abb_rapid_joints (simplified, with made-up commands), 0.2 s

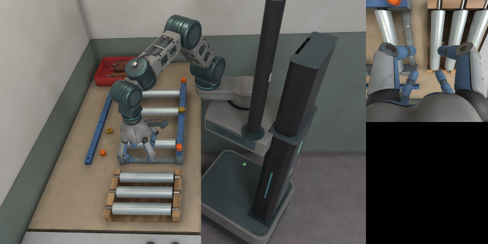R joints -30 -60 27 83 -1 70 12, 202 513 152, 0 -1 -100, 19 98 -1, 69, tips 0 -44 158, 44 0 157, 0 44 158, -44 0 158. Torso joints 588. Base. Camera -333 914 933, 45 -54 -71, -80 -60 -5
MoveAbsJ [-30.2,-59.7,26.7,83.5,-0.7,70.3,11.7], v10, fine, tool0;
g_MoveTo 69.4;
Set_thumb [0.0,-44.3,157.8];
Set_index [44.4,0.0,157.3];
Set_middle [0.0,44.1,157.7];
Set_ring [-44.1,0.0,157.7];
Set_torso [588.4];
Set_base [0.0,0.0,0.0];

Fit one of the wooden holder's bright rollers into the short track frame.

MoveAbsJ [-32.8,-59.8,30.6,82.8,-0.1,66.7,13.3], v200, fine, tool0;
g_MoveTo 69.7;
Set_thumb [0.0,-44.4,157.7];
Set_index [44.6,0.0,157.2];
Set_middle [0.0,44.3,157.7];
Set_ring [-44.3,0.0,157.7];
